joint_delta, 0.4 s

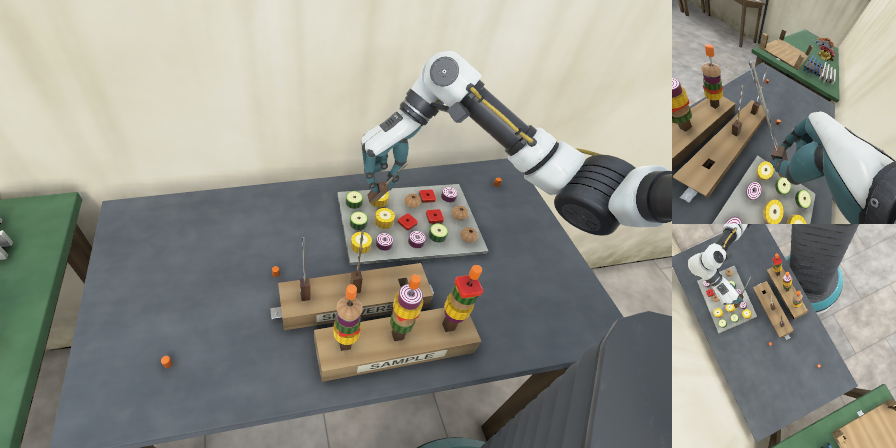R joints 31 29 82 63 -93 -35, 521 -309 210, -14 19 -97, 72 69 3, 3, tips 15 34 124, 15 61 125, 7 45 63, -10 43 56, -22 42 51. Torso joints 450. Base. Camera 327 265 791, 29 -58 -76, -87 -48 4

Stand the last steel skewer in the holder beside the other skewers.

R428511514614490593497t505529487i506470485m500500500r500500500l500500500
